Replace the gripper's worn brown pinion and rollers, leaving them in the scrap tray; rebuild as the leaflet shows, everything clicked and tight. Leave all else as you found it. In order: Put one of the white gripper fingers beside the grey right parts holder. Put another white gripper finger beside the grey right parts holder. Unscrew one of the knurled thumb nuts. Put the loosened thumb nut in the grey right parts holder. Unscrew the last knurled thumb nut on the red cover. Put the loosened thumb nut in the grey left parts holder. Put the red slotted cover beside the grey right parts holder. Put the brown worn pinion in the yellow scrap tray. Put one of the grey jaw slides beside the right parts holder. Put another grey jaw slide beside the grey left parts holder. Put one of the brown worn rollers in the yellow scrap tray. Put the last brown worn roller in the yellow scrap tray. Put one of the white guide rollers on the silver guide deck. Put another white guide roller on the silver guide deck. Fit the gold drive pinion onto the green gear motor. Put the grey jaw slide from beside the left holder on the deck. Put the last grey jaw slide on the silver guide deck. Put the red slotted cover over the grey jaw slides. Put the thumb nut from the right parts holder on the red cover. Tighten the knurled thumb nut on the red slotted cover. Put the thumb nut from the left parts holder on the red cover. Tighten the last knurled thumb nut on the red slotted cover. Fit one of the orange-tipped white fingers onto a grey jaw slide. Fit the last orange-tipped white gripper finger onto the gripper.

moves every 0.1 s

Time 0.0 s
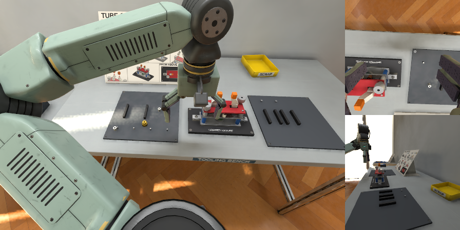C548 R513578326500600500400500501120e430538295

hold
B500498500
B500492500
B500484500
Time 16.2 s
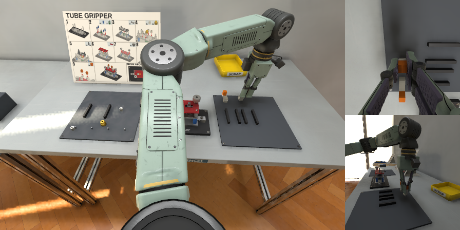C548 R573598377500600500495500400013e494546334

hold
hold
hold
R499502500
R499503500499500500500
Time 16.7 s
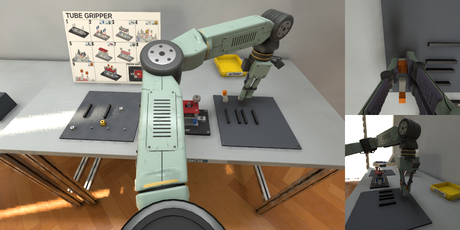C548 R572598377500600500495500400013e493546335

R499504500
R500504500
R500505500
R500505500
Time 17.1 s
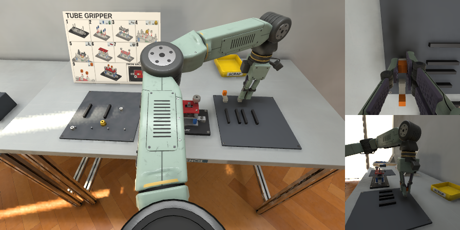C548 R572600377500600499495499400013e493547335

R500505500
R500504500
hold
hold
R500501500500500500523
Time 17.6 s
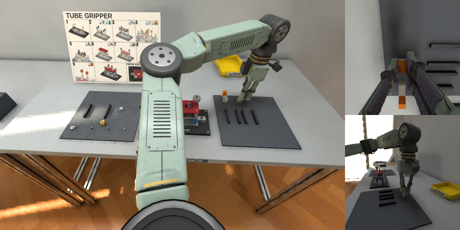C548 R572601377500600499495499400013e493547335

hold
hold
hold
hold
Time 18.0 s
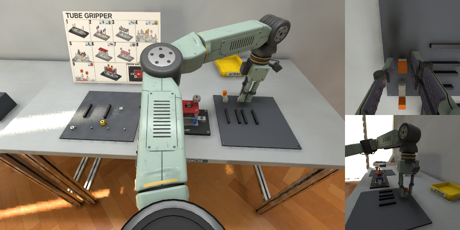C548 R572601377500600499495499400035e493548335

hold
R500496500
R500488500
R498478499500502500500
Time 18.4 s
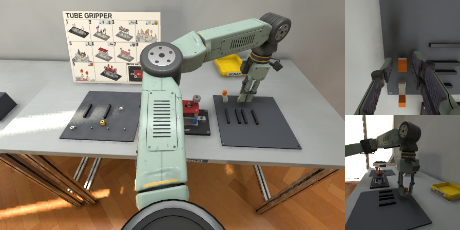C548 R572599377500600499495499400036e493547335

R495470498500506500500
R484470493500519500500
R469476487500537500500
R458482482500550500500
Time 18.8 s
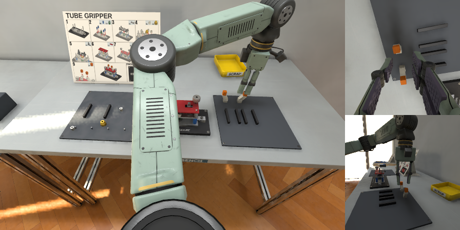C548 R566588374500600500468500405036e487542333

R453483480500556500500
R454485480499556500500
R454486480499556500500
R454485480499556500500e459504484
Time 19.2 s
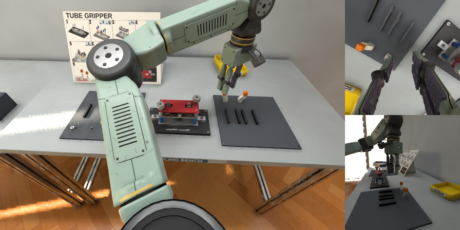C548 R549582367500600501414500449036e467543328

R453485480499556501500e460497479
R455485481499555501500e463494477
R455486481499554501500e464494475
R464492484499544501500e471503481
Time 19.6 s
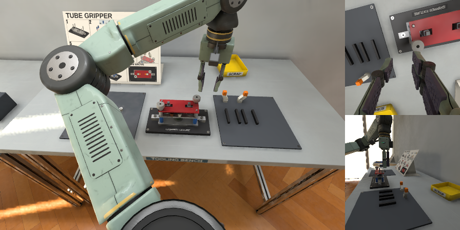C548 R527575358500600501407500536036e451542318

R476501489499529501500e481509490
R488506495499515500500
R496504499499506500500
hold
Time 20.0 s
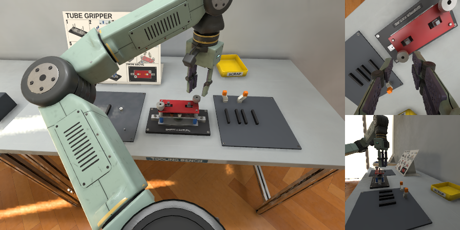C548 R520576355500600500421500561036e445545315

hold
hold
R500507499500507500500e498497497
R500514499500514500500e496496495
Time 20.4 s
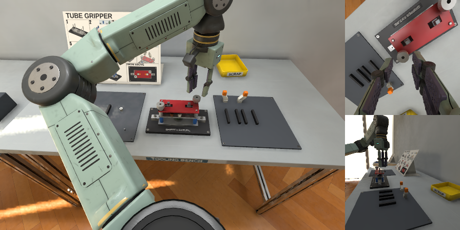C548 R520577355500600500423500564036e445545315

R500516500500512500500e496499496
R500513500500506500500e497504499
R500507500
hold
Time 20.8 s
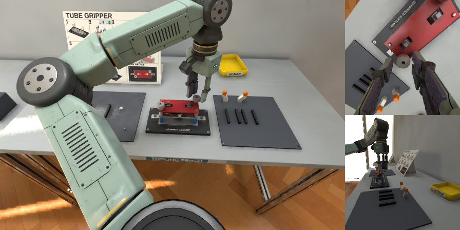C548 R520582355500600500431500572036e444545314

R500500500
hold
R500500500500500500481
hold
hold
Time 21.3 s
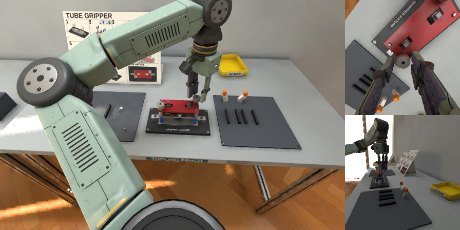C548 R520582355500600500431500572030e444545314

hold
hold
hold
hold
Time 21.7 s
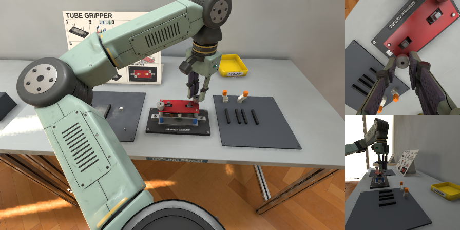C548 R520582355500600500431500572024e444545314

R501500499500500500490
hold
R500500499500495500500
R501500499500486500500
